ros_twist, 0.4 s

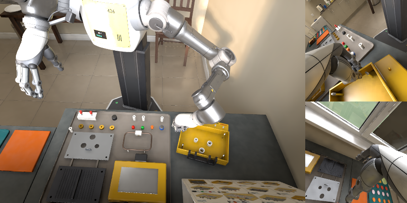R 561 37 443, 0 0 -100, 100 0 0, 104, tips 9 -10 133, 25 112 135, 7 113 135, -11 113 131. L 364 455 47, -1 1 -100, -1 100 1, 0, tips 17 -40 135, 27 -55 135, 8 -55 134, -11 -45 61. Base. Camera 857 467 836, -61 -20 -77, -30 95 0

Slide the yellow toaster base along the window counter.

right_twist: {linear: {x: 0.000, y: 0.000, z: 0.000}, angular: {x: 0.00, y: 0.00, z: 0.00}}
right_gripper: {position: 0.104}
right_thumb: {thumb_x: 0.000, thumb_y: 0.000, thumb_z: 0.000}
right_index: {index_x: 0.000, index_y: 0.000, index_z: 0.000}
right_middle: {middle_x: 0.000, middle_y: 0.000, middle_z: 0.000}
right_ring: {ring_x: 0.000, ring_y: 0.000, ring_z: 0.000}
left_twist: {linear: {x: 0.043, y: -0.036, z: -0.001}, angular: {x: 0.00, y: -0.01, z: 0.17}}
left_gripper: {position: 0.000}
left_thumb: {thumb_x: 0.000, thumb_y: 0.000, thumb_z: 0.000}
left_index: {index_x: 0.000, index_y: 0.000, index_z: 0.000}
left_middle: {middle_x: 0.000, middle_y: 0.000, middle_z: 0.000}
left_ring: {ring_x: 0.000, ring_y: -0.002, ring_z: -0.001}
cmd_vel: {linear: {x: 0.000, y: 0.000}, angular: {z: 0.000}}
